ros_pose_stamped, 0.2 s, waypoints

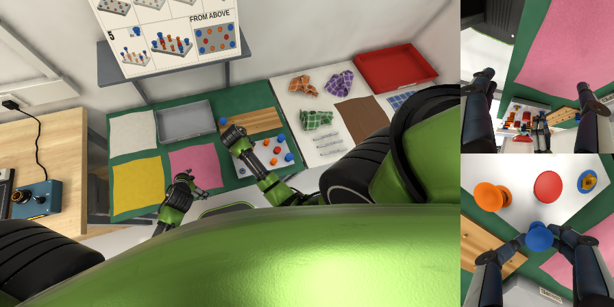R 430 -140 865, -6 4 -100, -77 63 7, 28, tips 0 -22 144, 12 24 147, -12 23 146. L 301 82 882, 12 -32 -94, 94 35 0, 126, tips 0 75 145, 12 -74 147, -12 -74 147. Base. Head -15 69. Camera 87 -14 1730, 35 -9 -93, -26 -97 0
right_pose: {position: {x: 0.4298, y: -0.1396, z: 0.8647}, orientation: {x: 0.427, y: -0.903, z: -0.031, w: 0.018}}
right_gripper: {position: 0.0279}
right_thumb: {thumb_x: 0.0000, thumb_y: -0.0217, thumb_z: 0.1440}
right_index: {index_x: 0.0115, index_y: 0.0238, index_z: 0.1474}
right_middle: {middle_x: -0.0115, middle_y: 0.0227, middle_z: 0.1464}
left_pose: {position: {x: 0.3009, y: 0.0824, z: 0.8824}, orientation: {x: 0.563, y: 0.808, z: -0.100, w: 0.144}}
left_gripper: {position: 0.1261}
left_thumb: {thumb_x: 0.0000, thumb_y: 0.0752, thumb_z: 0.1454}
left_index: {index_x: 0.0115, index_y: -0.0741, index_z: 0.1465}
left_middle: {middle_x: -0.0115, middle_y: -0.0741, middle_z: 0.1465}
base: {forward: 0.0000, left: 0.0000, turn_left: 0.000}
head: {pan: -0.260, tilt: 1.199}

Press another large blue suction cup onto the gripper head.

right_pose: {position: {x: 0.4299, y: -0.1393, z: 0.8669}, orientation: {x: 0.428, y: -0.903, z: -0.033, w: 0.018}}
right_gripper: {position: 0.0277}
right_thumb: {thumb_x: 0.0000, thumb_y: -0.0227, thumb_z: 0.1440}
right_index: {index_x: 0.0115, index_y: 0.0248, index_z: 0.1474}
right_middle: {middle_x: -0.0115, middle_y: 0.0237, middle_z: 0.1464}
left_pose: {position: {x: 0.3007, y: 0.0824, z: 0.8822}, orientation: {x: 0.563, y: 0.808, z: -0.099, w: 0.145}}
